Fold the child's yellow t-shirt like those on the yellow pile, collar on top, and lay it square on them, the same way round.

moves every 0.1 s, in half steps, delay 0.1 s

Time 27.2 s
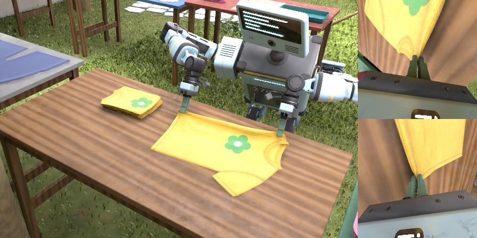C533 R510713594478587456461451422004e495656690 L605709545477586455539550577005e695664556

R511510524 L514520527501498497500
R512510521500498500500 L511518526
R509510520 L511516524500498500500
R509508520 L512516521
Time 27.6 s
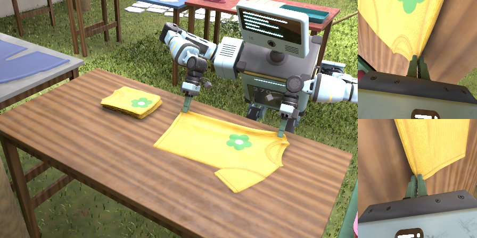C533 R513715598478587455461450422004e494658693 L608713551478587456539550578005e695665555

R511506519 L512516521
R508506518 L509514520
R507506516 L508512518
R506506515500498500500 L509510516
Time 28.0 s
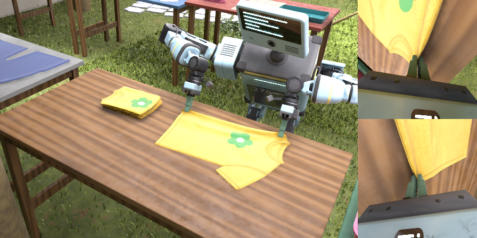C533 R515716603478587455461450422004e493660696 L611716555478587455538550578005e696666555

R506504513 L508510514
R505504511 L506508513
hold
hold
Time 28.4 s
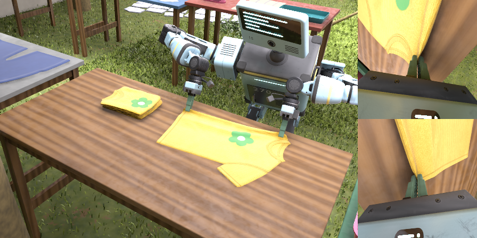C533 R516717605479587455462450422004e493661698 L612718558478587455538550578005e697667555

L500500500
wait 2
R501498502500500500510 L501498502500498500509
R502496504501500502515 L502498504500498500514
R502496504 L502496504
